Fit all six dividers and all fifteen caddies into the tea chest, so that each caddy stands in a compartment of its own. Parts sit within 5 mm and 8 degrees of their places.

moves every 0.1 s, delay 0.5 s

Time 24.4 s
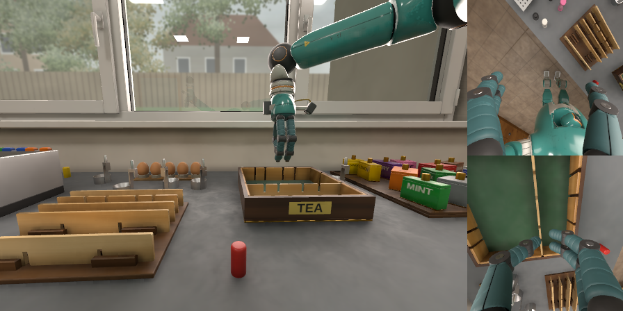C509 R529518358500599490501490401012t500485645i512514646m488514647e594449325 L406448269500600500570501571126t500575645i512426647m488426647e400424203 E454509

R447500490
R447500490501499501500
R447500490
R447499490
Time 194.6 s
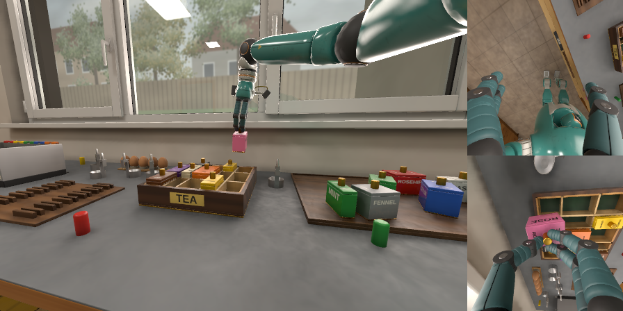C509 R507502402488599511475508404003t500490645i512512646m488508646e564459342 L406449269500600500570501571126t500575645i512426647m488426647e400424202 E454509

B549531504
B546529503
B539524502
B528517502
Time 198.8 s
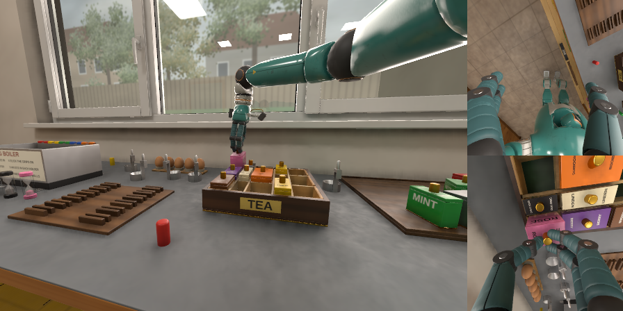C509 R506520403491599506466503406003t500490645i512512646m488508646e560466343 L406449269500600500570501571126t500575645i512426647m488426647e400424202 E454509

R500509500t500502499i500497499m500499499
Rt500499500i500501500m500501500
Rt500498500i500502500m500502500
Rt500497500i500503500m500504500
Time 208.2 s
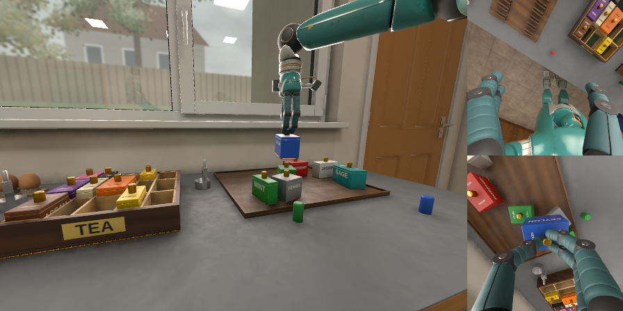C509 R537503375500600499495499400003t500490645i512509646m488511647e593447324 L406449269500600500570501571126t500575645i512426647m488426647e400424202 E454509

R451501475501493500500
R451499476501493501500
R451499475501493501500
R451500475501493500500e455505510
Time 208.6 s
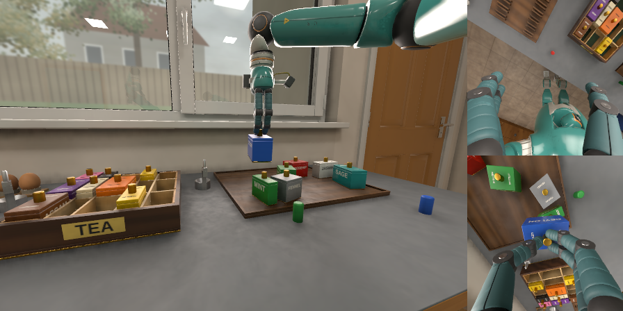C509 R516502365500600502504502400003t500490645i512509646m488511647e585455333 L406449269500600500570501571126t500575645i512426647m488426647e400424202 E454509

R451500475501494500500e453500507
R451499476502494501500e454494503
R454503477501495501500e457497501
R458501480501496501500e460497498
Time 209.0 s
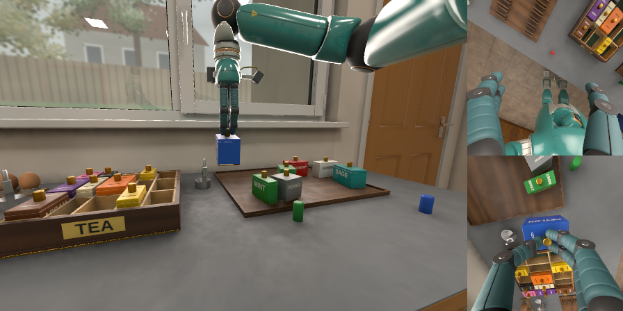C509 R494502354499600503515503401003t500490645i512509646m488511647e569462341 L406448269500600500570501571126t500575645i512426647m488426647e400424202 E454509

R472514485
R485515493
R495513498
R499505499
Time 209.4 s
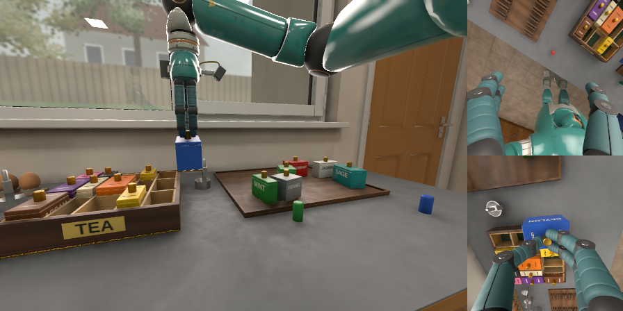C509 R473502344499600505524505403003t500490645i512509646m488511647e548463344 L406449269500600499570501571126t500575645i512426647m488426647e400425202 E454509

hold
hold
hold
hold
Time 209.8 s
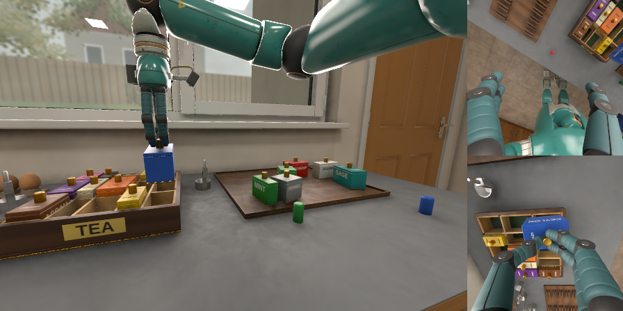C509 R462508339499600506526506404003t500490645i512509646m488511647e536464344 L406449269500600500570501571126t500575645i512426647m488426647e400425202 E454509

hold
R499505500499500500500
R497511500498501501500
R497514500498502501500
R498514500
R499513500499500500500
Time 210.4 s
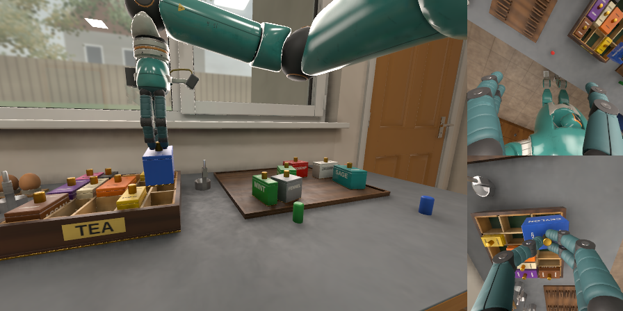C509 R462509339499600506526506404003t500490645i512509646m488511647e536465344 L406449269500600500570501571126t500575645i512426647m488426647e400425202 E454509

R500512500
R500511500
R500510500
R500507499499500500500
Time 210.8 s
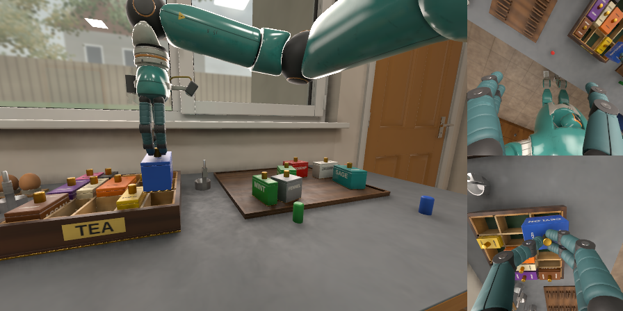C509 R461512339498600503525504403003t500490645i512509646m488511647e536467344 L406449269500600500570501571126t500575645i512426647m488426647e400425202 E454509

R500505498498500499500
R500506501496500499500
R499509504495500499500
R498514505495501499500
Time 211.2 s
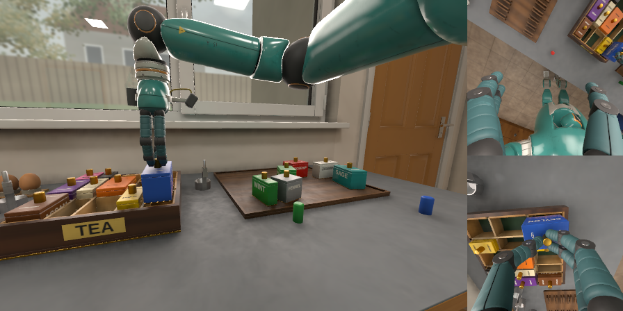C509 R461518339498600502525503403003t500490645i512509646m488511647e536470344 L406449269500600500570501571126t500575645i512426647m488426647e400425202 E454509

R498518504496500499500
R499518502498500499500
R500515501i500493497
R500509500t500505498i500497498m500495498
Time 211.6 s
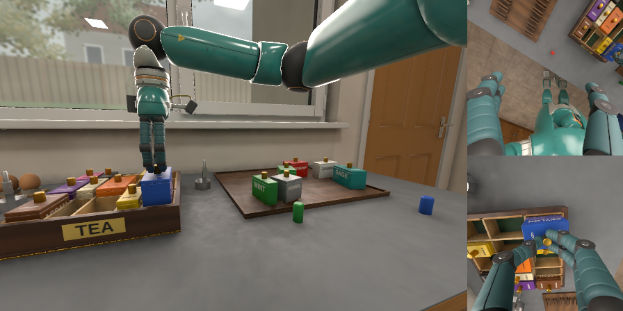C509 R461521338499600499525500403003t500490645i512509646m488511647e536472344 L406449269500600500570501571126t500575645i512426647m488426647e400425202 E454509

Rt500498499i500503499m500501499
Rt500493501i500508501m500506500
R500499500t500493501i500508501m500506500
Rt500494501i500507501m500506500
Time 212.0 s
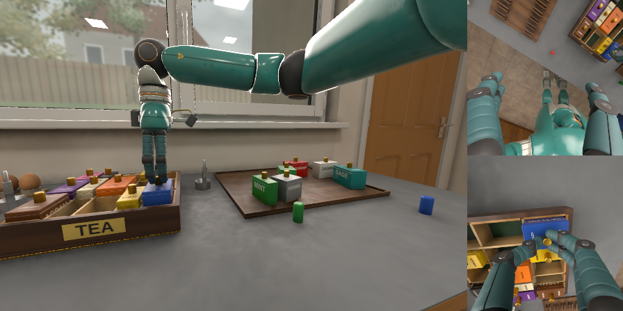C509 R461528340500600493524494403003t500490645i512509646m488511647e535475344 L406449269500600500570501571126t500575645i512426647m488426647e400425202 E454509

Rt500497500i500503500m500502500
Rt500499500
Ri500499500
hold
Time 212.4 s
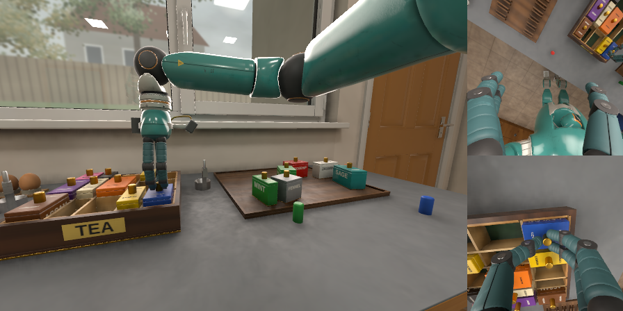C509 R461530340500600494524494403008t500487645i512512646m488513646e535476344 L406449269500600500570501571126t500575645i512426647m488426647e400425202 E454509

hold
R500489500
R502478501
R512474504
R524477508
R537485514
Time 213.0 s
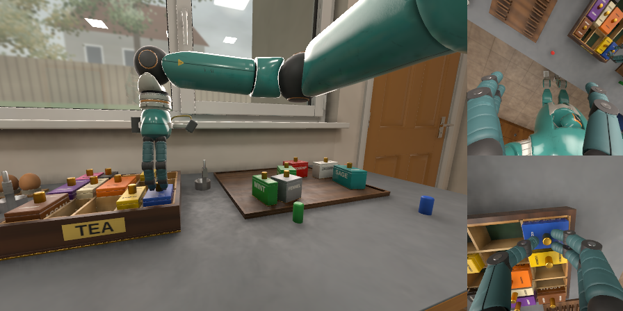C509 R461530340500600494524494403018t500482645i512517647m488517646e535476344 L406449269500600500570501571126t500575645i512426647m488426647e400425202 E454509

R546493518500501500500
R550498519500502500500
R550500519500502500500
R550500519500502499500
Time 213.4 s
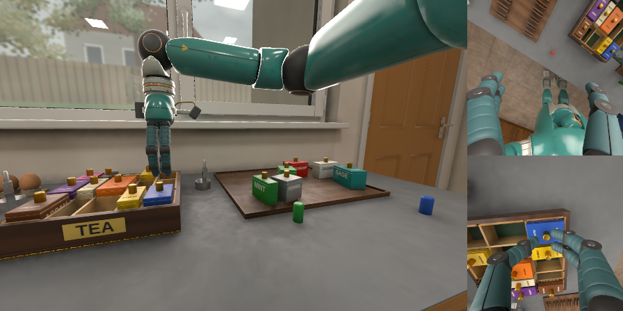C509 R464522341500600494524494403018t500482645i512517647m488517646e537473345 L406449269500600500570500571126t500575645i512426647m488426647e400425202 E454509

R550500519500502499500
R550500519500503500500
R550500519500503500500
R551500520
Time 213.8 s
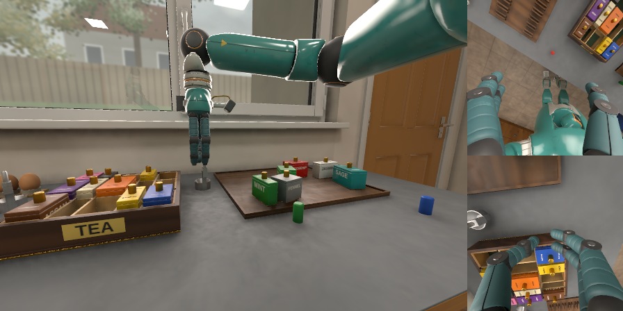C509 R484519348500600494522494403018t500482645i512517647m488517646e555468344 L406449269500600500570500571126t500575645i512426647m488426647e400425202 E454509

R550500519500502500500
R551500520501503500500
R550500520501503500500
R550500519500503499500
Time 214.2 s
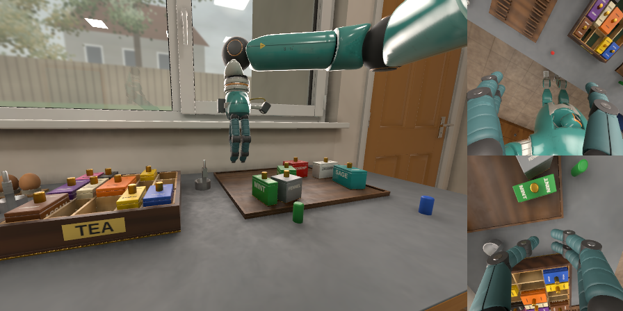C509 R506519357500600494519495402018t500482645i512517647m488517646e575462339 L406449269500600500570500571126t500575645i512426647m488426647e400425202 E454509

R551500519
R551500520500502500500e514487482
R550500520501503500500
R549500519501503500500
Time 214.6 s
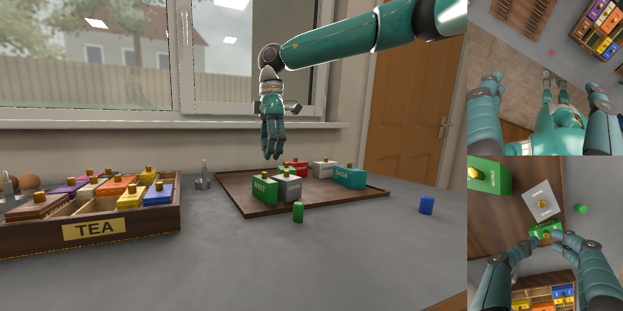C509 R527519365500600495515495401018t500482645i512517647m488517646e589452329 L406449269500600500570500571126t500575645i512426647m488426647e400425202 E454509

R551500519
R551500520501502500500
R550500520501503499500
R551500520500503499500
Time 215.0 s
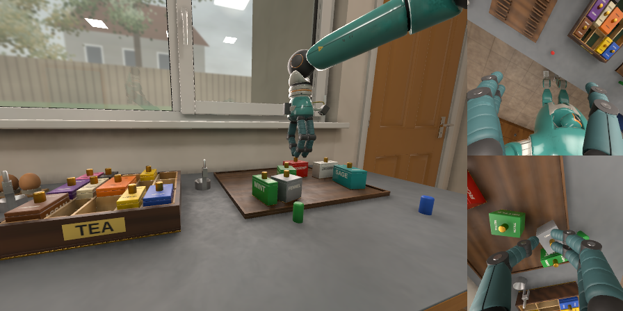C509 R549518373500600495512495401018t500482645i512517647m488517646e596444321 L406449269500600500570500571126t500575645i512426647m488426647e400424202 E454509

R549500519500502500500
R547501518501502500500
R544501517
R535501514
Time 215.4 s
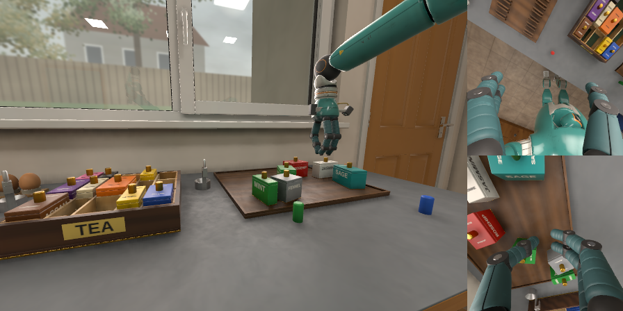C509 R574518382500600496507496400018t500482645i512517647m488517646e599441316 L406449269500600500570500571126t500575645i512426647m488426647e400424202 E454509

R524502510
R513502505
hold
hold
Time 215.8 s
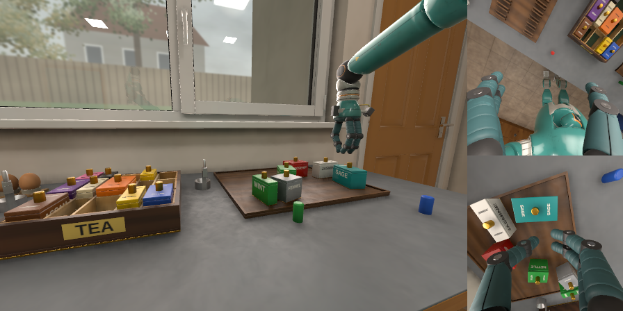C509 R592518389499600496505496400018t500482645i512517647m488517646e598443318 L406449269500600500570500571126t500575645i512426647m488426647e400424202 E454509

hold
hold
hold
hold
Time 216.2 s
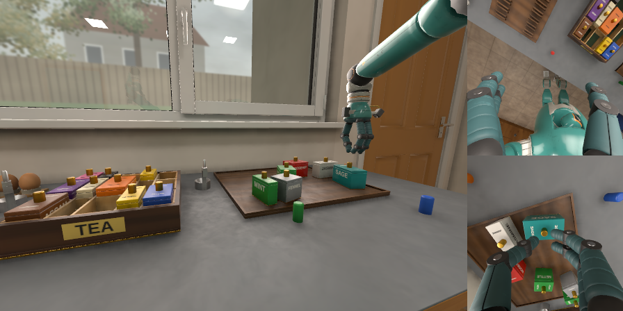C509 R601519393500600496505496400018t500482645i512517647m488517646e597447321 L406449269500600500570501571126t500575645i512426647m488426647e400424202 E454509

R498509501
R496517502500501500500
R496521502
R498520502t500504500i500496500m500496500
R499517501t500505500i500495500
R499513500t500505500i500495500m500496500
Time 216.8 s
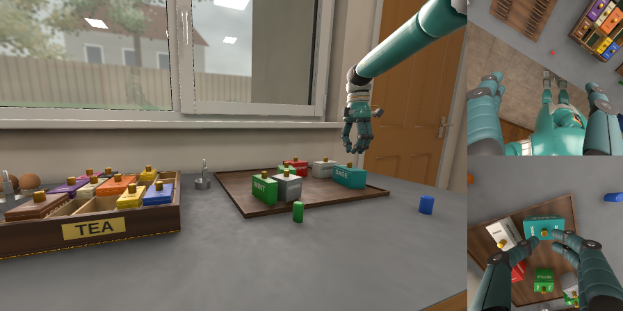C509 R601519393500600496505496400018t500482645i512517647m488517646e597447321 L406449269500600500570501571126t500575645i512426647m488426647e400424202 E454509

R500507500t500505500i500495500m500495500
R500502500t500505500i500495500
R500500500t500505500i500494500m500500501
Rt500503499i500498499m500498499
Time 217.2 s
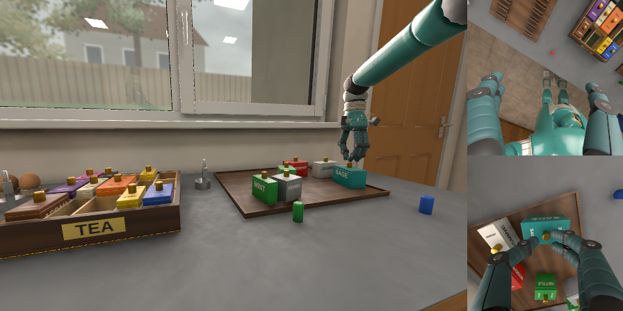C509 R600527393500600496504496400017t500482645i512516647m488516646e596449323 L406449269500600500570501571126t500575645i512426647m488426647e400424202 E454509

Rt500506496i500496497m500494497
Rt500507496i500495497m500493497
hold
Rt500507497i500495498
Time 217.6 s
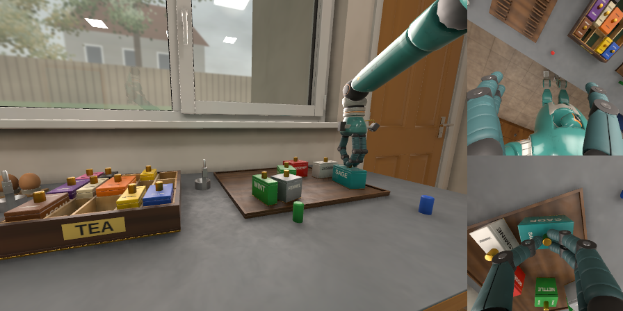C509 R600530393500600496504496400007t500488646i512511647m488512647e596450324 L406449269500600500570501571126t500575645i512426647m488426647e400424202 E454509

Rm500493498
Rt500508497
R500494500i500495498
R500483500
R500469500i500494498
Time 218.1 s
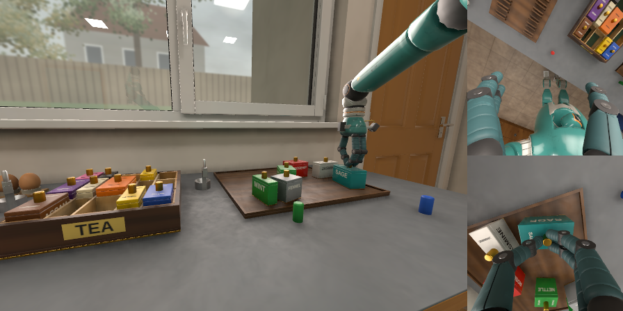C509 R600530393500600496504496400004t500489645i512509646m488512646e596450324 L406449269500600500570501571126t500575645i512426647m488426647e400424202 E454509

R500456500t500508497m500492497
R496451498t500509496m500491496
R487452496t500510495i500493497e504493493
R473463494
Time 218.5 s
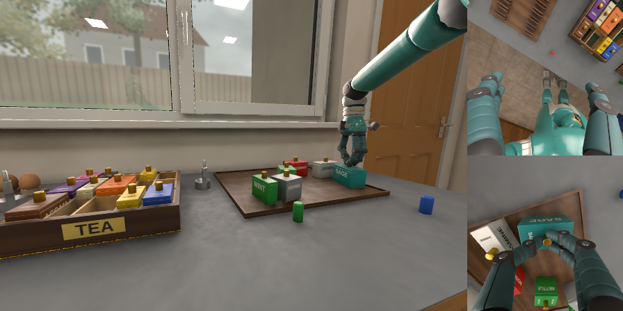C509 R600527393500600496504496400004t500489645i512509646m488511647e596449323 L406449269500600500570501571126t500575645i512426647m488426647e400424202 E454509

R459478491500499500500t500510496
R450490488
R446497487500498500500
R445499487501497500500
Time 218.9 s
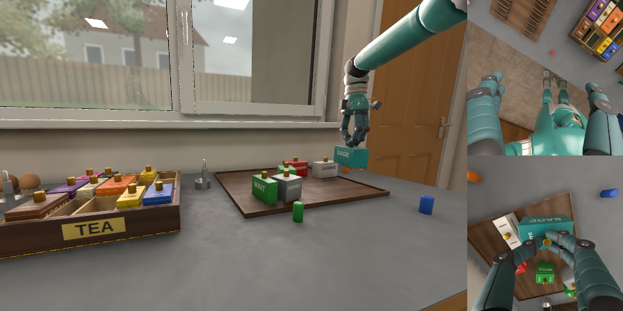C509 R597508393500600497504497400003t500490645i512509646m488511646e597445320 L406449269500600500570501571126t500575645i512426647m488426647e400424202 E454509

R446500488501497501500
R446500487500497501500
R445500487500497500500
R445500487501497500500
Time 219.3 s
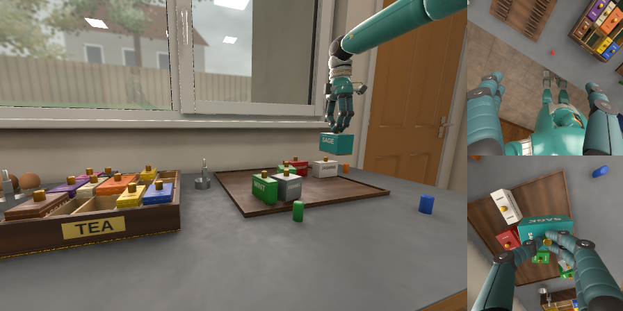C509 R580502389500600497505497400003t500490645i512509646m488511646e598443318 L406448269500600500570501571126t500575645i512426647m488426647e400424202 E454509

R446500488501497501500
R446499488501497501500
R446499487501497500500
R447500487501497500500e473517522
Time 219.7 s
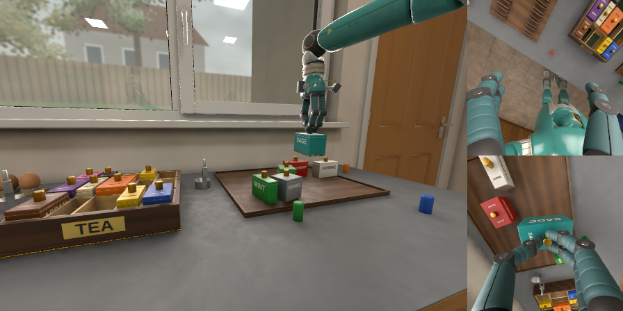C509 R557502384500600498509498400003t500490645i512509646m488511646e596444320 L406448269500600500570501571126t500575645i512426647m488426647e400424202 E454509

R446500488501497501500e469514521
R446499488501497501500
R447500487500497500500
R446500487500497500500
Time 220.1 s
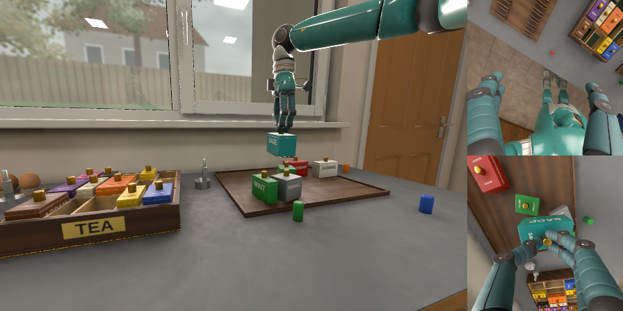C509 R533502379500600500514500401003t500490645i512509646m488511646e590450328 L406448269500600500570501571126t500575645i512426647m488426647e400424202 E454509

R446499488501497501500
R446499488501497501500
R447500488501497500500
R446500487501497500500e451501504
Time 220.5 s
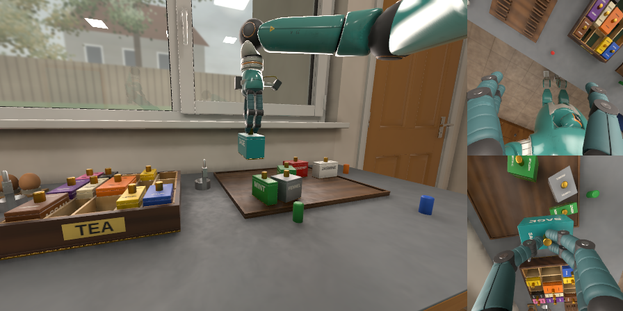C509 R510502374500600502518502402003t500490645i512509646m488511646e577457337 L406449269500600500570501571126t500575645i512426647m488426647e400424202 E454509

R446500487501497501500e453494500
R448500488501497501500
R450501489
R461508491
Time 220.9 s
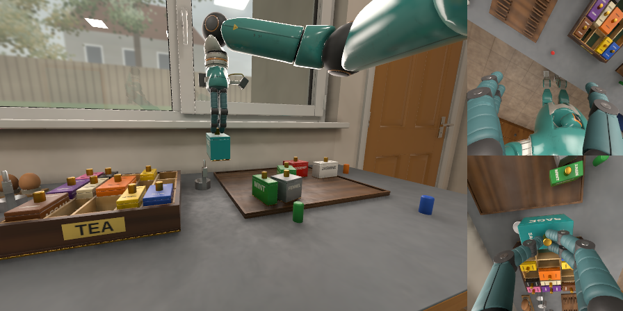C509 R487502369499600502522503403003t500490645i512509646m488511646e558463344 L406449269500600500570501571126t500575645i512426647m488426647e400424202 E454509

R476514495
R490515498501500501500
R497509499
hold
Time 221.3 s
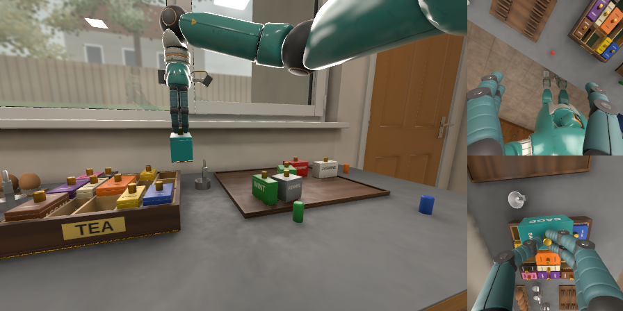C509 R464502363499600504527504404003t500490645i512509646m488511646e537462344 L406448269500600500570501571126t500575645i512426647m488426647e400424202 E454509

hold
hold
hold
hold
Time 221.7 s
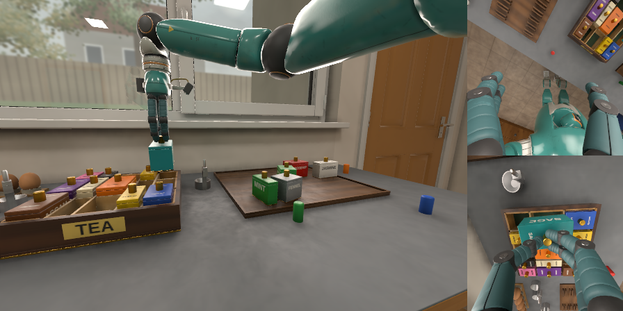C509 R455507361499600504527504404003t500490645i512509646m488511646e527465342 L406449269500600499570501571126t500575645i512426647m488426647e400424202 E454509

hold
R501506500499501500500
R501513501
R501516501499502500500
R501516501499502500500
R501514500
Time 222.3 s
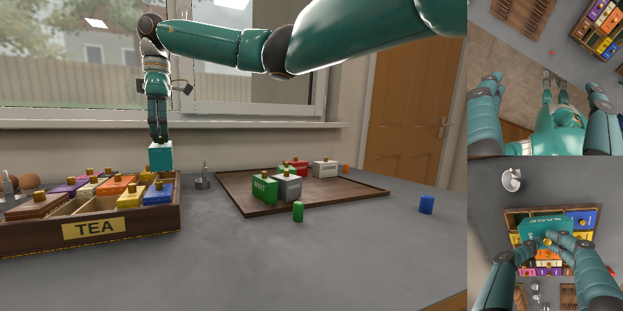C509 R455507361498600504527505404003t500490645i512509646m488511646e527465343 L406449269500600500570501571126t500575645i512426647m488426647e400424202 E454509

R500513500
R500511500
R500511500
R500508499499500500500
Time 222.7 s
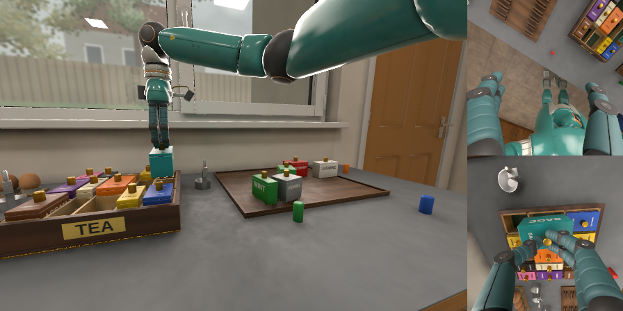C509 R455512362498600503525503403003t500490645i512509646m488511646e527467343 L406449269500600500570501571126t500575645i512426647m488426647e400424202 E454509

R500505498498500500500
R500505500496500500500
R499508503495500499500
R499514504496500498500
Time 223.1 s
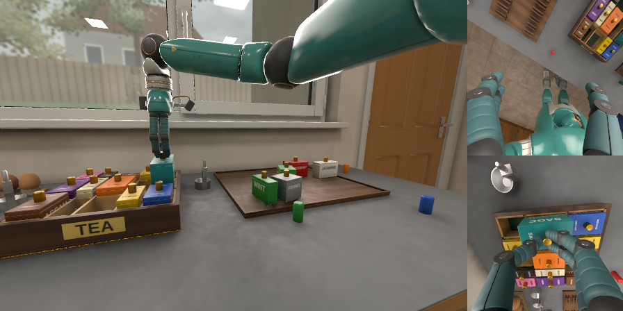C509 R455518362498600503524503403003t500490645i512509646m488511646e528470343 L406449269500600500570501571126t500575645i512426647m488426647e400424202 E454509

R499518503497500499500
R499518502
R500515501i500493497m500492497
R500509500t500506497i500496498m500495498
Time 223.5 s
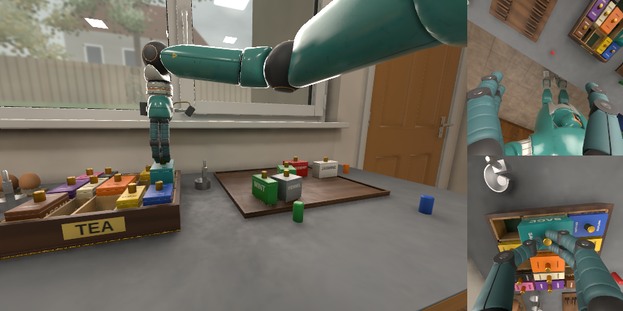C509 R455521361498600499524500403003t500490645i512509646m488511646e528472343 L406449269500600500570501571126t500575645i512426647m488426647e400424202 E454509

Rt500498499i500503499m500501499
Rt500493500i500508500m500505500
Rt500492501i500508501m500506501
Ri500508501m500505501
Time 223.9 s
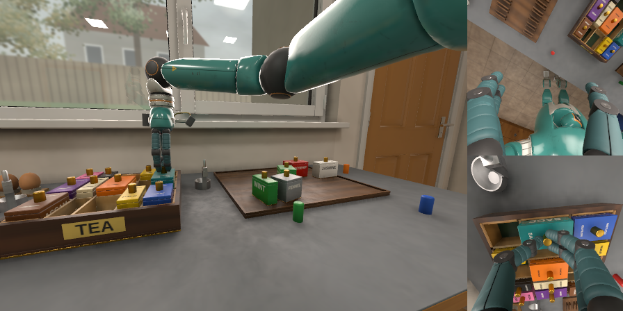C509 R455529363500600495524495403003t500490645i512509646m488511646e526476343 L406449269500600500570501571126t500575645i512426647m488426647e400424202 E454509

Rt500497500i500503500
Ri500501500m500501500
hold
hold
